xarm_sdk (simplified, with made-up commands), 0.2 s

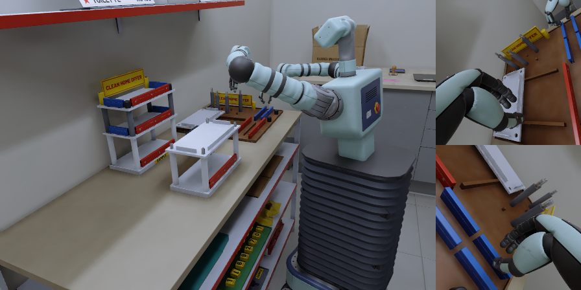R 573 -207 961, 2 -2 -100, 90 44 1, 17, tips 13 24 104, 18 54 105, 4 54 105. L 535 137 1117, 10 4 -99, -79 60 -6, 18, tips 13 -24 105, 18 -55 106, 4 -54 106. Base. Camera -416 1348 1507, 61 -68 -40, -76 -65 -5
right.set_servo_cartesian([573.2, -207.2, 960.8, 179.5, 1.5, 115.8])
right.set_gripper_position(183)
right.move_thumb(12.9, 24.2, 104.4)
right.move_index(17.6, 54.2, 105.4)
right.move_middle(3.5, 54.2, 104.9)
left.set_servo_cartesian([534.7, 136.8, 1117.5, -176.7, 5.3, -127.0])
left.set_gripper_position(190)
left.move_thumb(12.6, -23.8, 104.8)
left.move_index(17.6, -54.9, 105.7)
left.move_middle(3.7, -54.1, 105.7)
base.move(0.0, 0.0, 0.0)

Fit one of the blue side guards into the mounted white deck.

right.set_servo_cartesian([593.1, -209.8, 954.5, 179.9, 0.3, 106.7])
right.move_thumb(13.0, 24.1, 104.5)
right.move_index(17.6, 54.3, 105.4)
right.move_middle(4.3, 53.4, 105.0)
left.set_servo_cartesian([534.5, 137.0, 1117.5, -176.7, 5.3, -127.0])
left.move_thumb(12.7, -24.2, 104.7)
left.move_middle(3.7, -54.2, 105.6)
base.move(-0.1, 0.1, 0.0)
